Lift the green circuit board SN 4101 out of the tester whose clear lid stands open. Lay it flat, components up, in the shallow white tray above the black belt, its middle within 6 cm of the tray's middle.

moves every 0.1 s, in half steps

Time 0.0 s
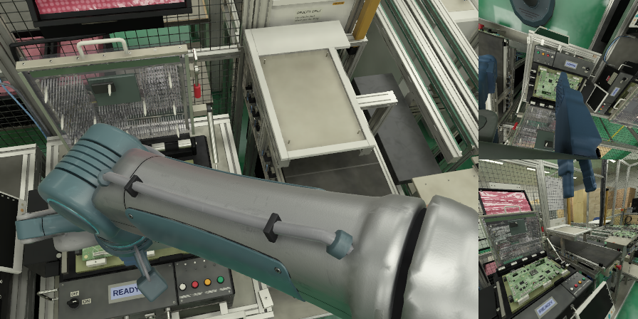C560 R472640290500600500402500480090e550541249

R504498498500500500460
R499506506500500500460
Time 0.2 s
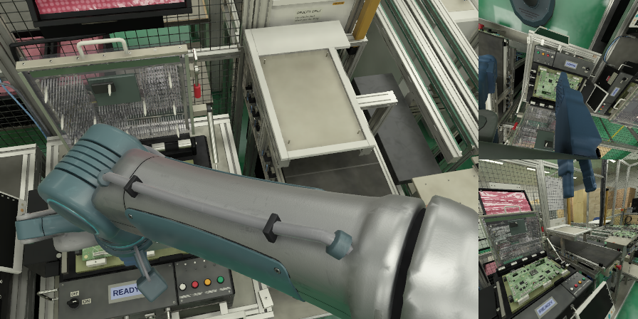C560 R472641290500600500402500480087e550541249

R490520521500500502460
R480538538500500502463
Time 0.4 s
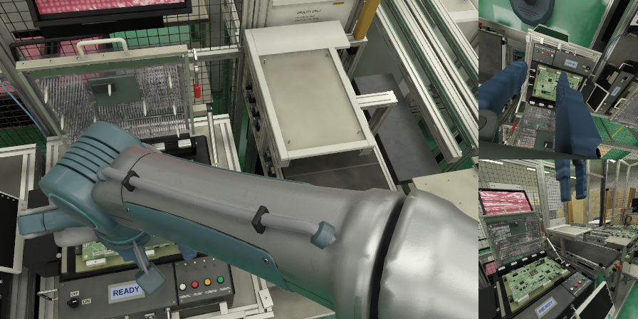C560 R470644293500600500402500480047e549543250

R471552551500500504500
R466564560502500504500
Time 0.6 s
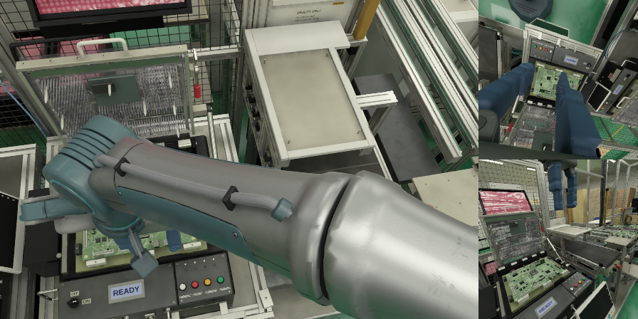C560 R466650299499600500402499480041e544547254

R464570566502500504500
R462576568503500506500
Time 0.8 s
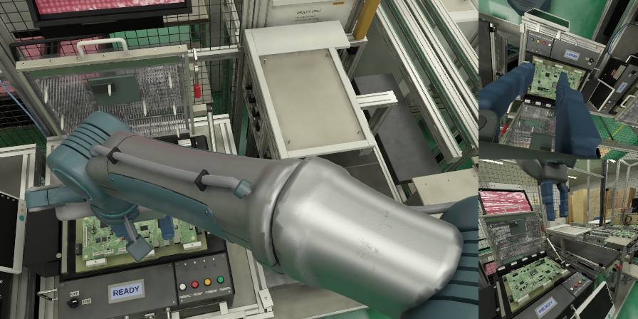C560 R462658306498600500402498480041e539552259

R462578568503500506500
R462578568503500506500
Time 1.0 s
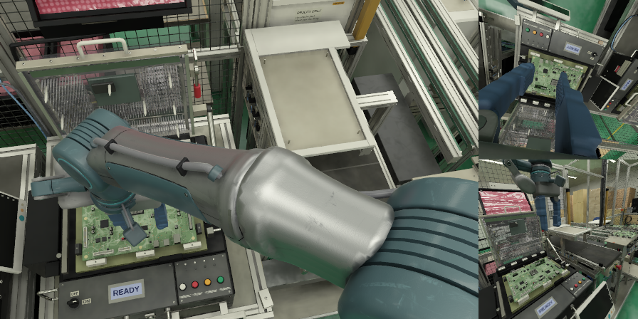C560 R458666313496600500402497480041e534559265

R462580566503500506500
R464582564503500506500
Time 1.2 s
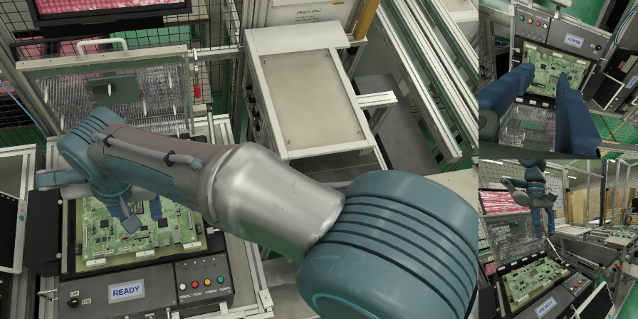C560 R453675321495600500402495480041e529568270

R464584562505500508500
R466584560
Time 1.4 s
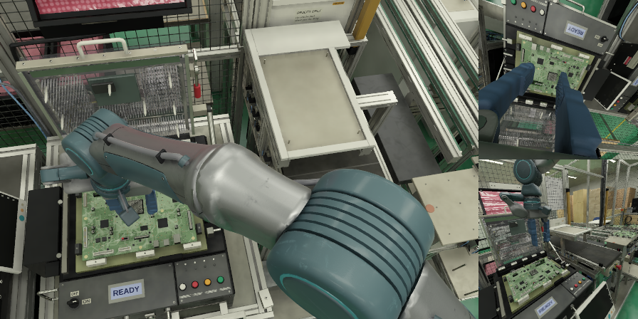C560 R449684327493600501402494480041e525576275

R467586557503500506500
R469590553503500506500
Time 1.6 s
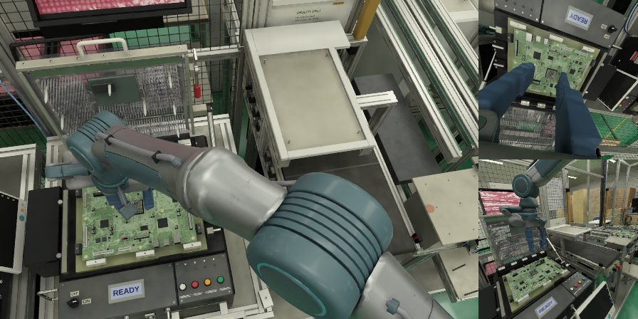C560 R446694333492600501402493480041e522587280

R471594551503500508500
R474592547
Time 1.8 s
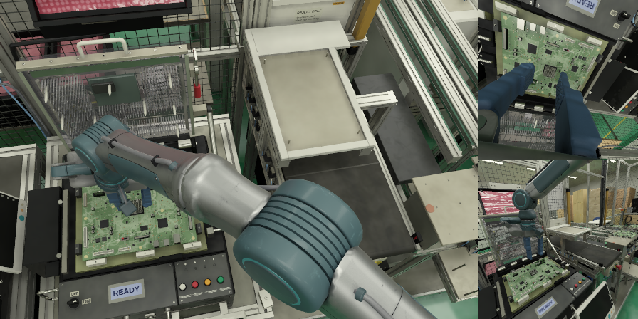C560 R443701337491600502402491480041e519598284

R478590542503500506500
R481580532
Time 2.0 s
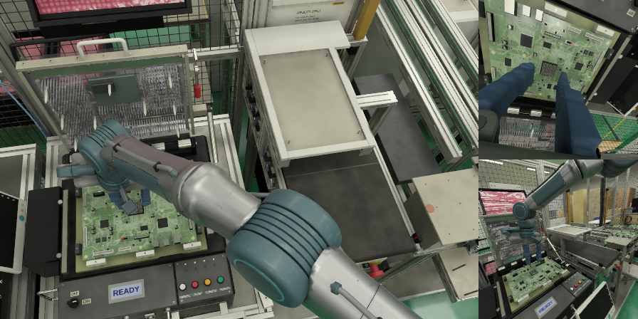C560 R441711342490599502403490480041e518611287

R488566521
R493544513
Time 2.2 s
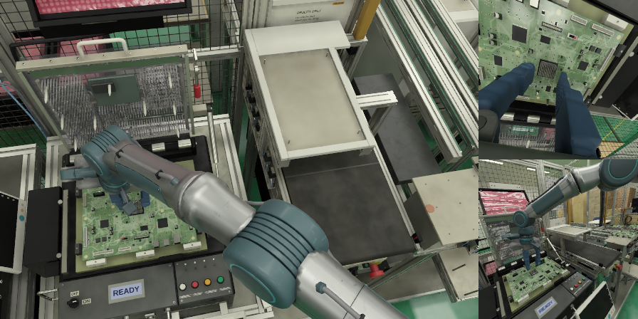C560 R439720345489599502403490480041e517622288

R499526506
R500512502
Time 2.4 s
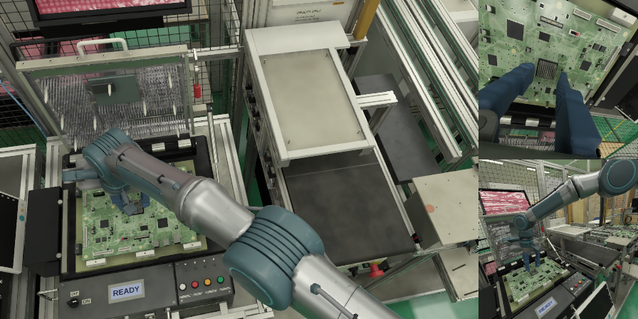C560 R438723346489599502403489480041e517627288

R502504500
R504500498
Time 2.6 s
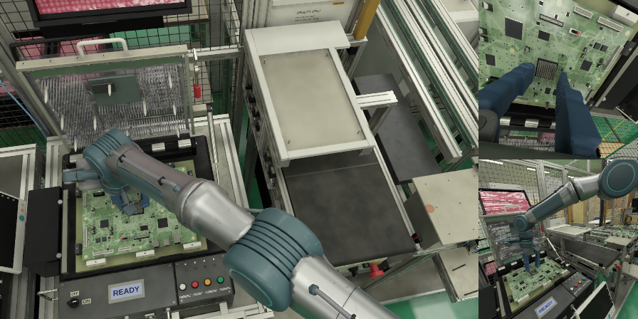C560 R438723346489599503403489480041e517630288

hold
hold
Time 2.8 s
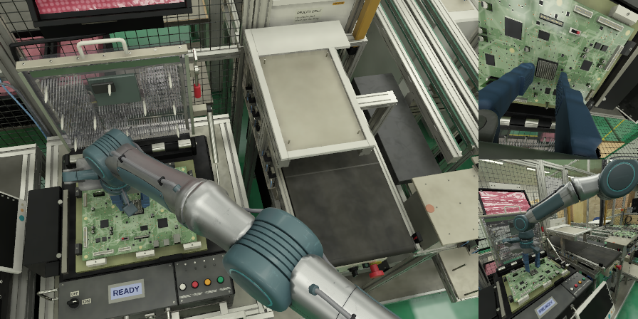C560 R438723346488599503403489480041e517630288

hold
R506498495
R506510497
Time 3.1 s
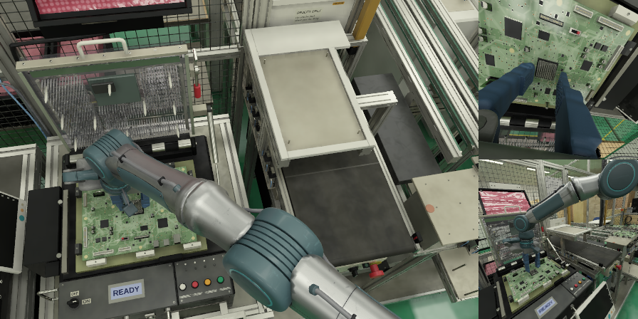C560 R438724346488599503403489480041e517629288

R508520499
R508524499502502500500
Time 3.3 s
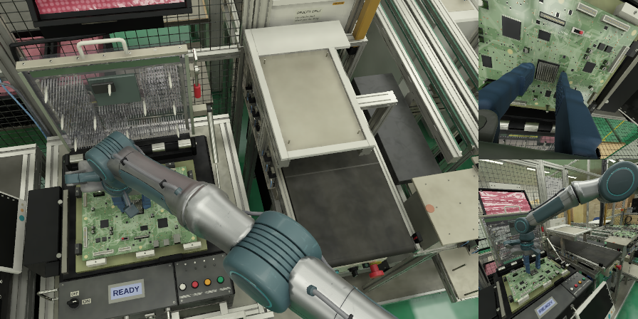C560 R438727347489599503403489480041e517632288

R508516497
R510510495
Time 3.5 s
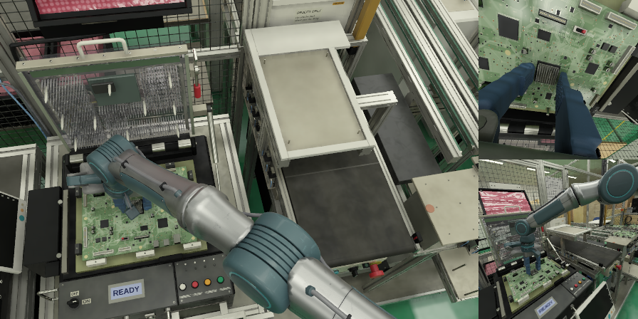C560 R438728347489599504402489481041e517634288

R510504497
hold
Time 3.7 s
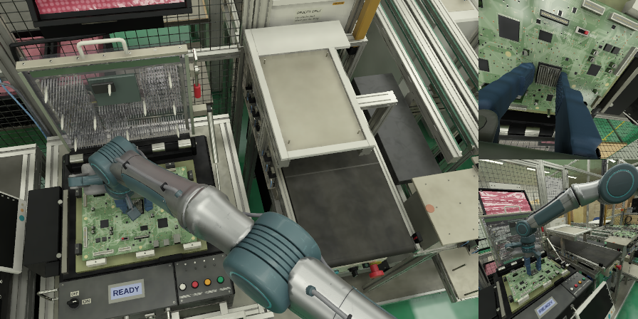C560 R439729347489599504402490481041e517634288

R506496497
hold
R506496495500500500460
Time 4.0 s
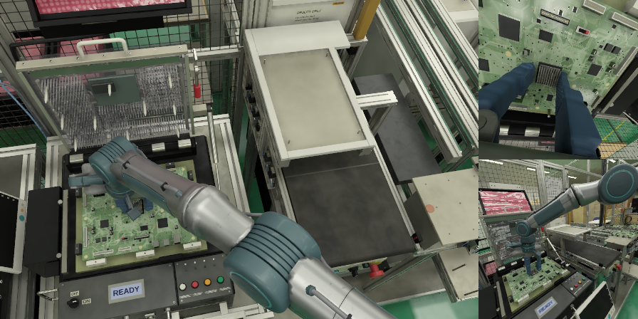C560 R439730347489599504402490481041e517634288

hold
hold
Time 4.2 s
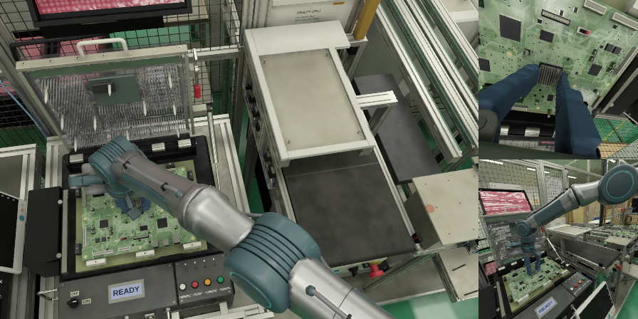C560 R439730347489599504402490481034e517634288

hold
hold
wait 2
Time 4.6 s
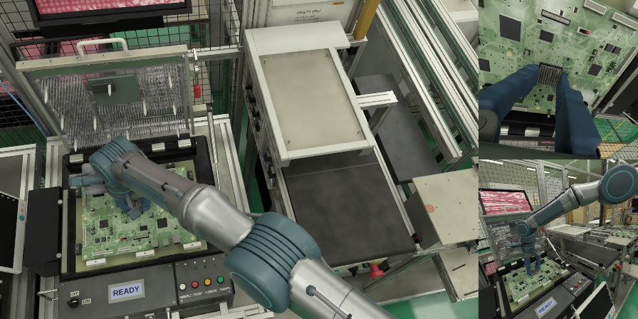C560 R439730347488599503402489481033e517634288

R506488495
R506478495
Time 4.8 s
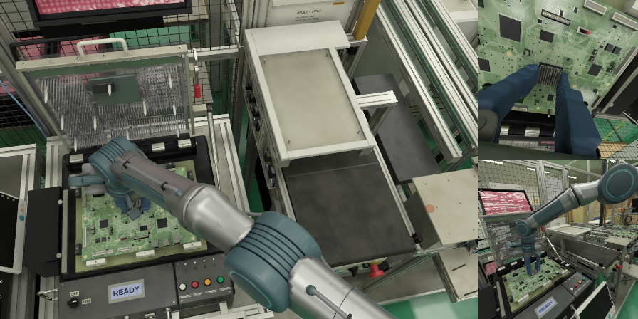C560 R439729347489599503402489481033e517633288

R506460495
R506448495
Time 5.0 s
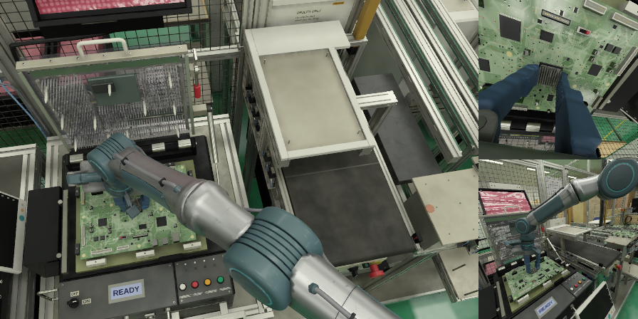C560 R439727347488599504402489481033e517630288

R506438495
R508440495
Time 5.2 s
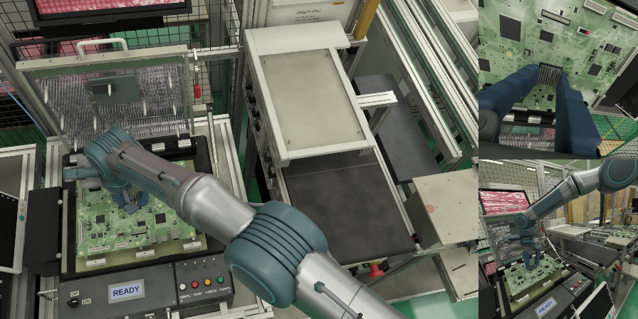C560 R439719347488599504402489481033e517624288

R506450497
R506466497
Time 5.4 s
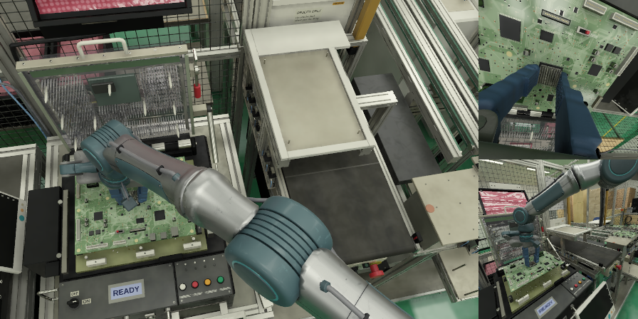C560 R439715347489599504402489481033e517620288

R504480498
hold
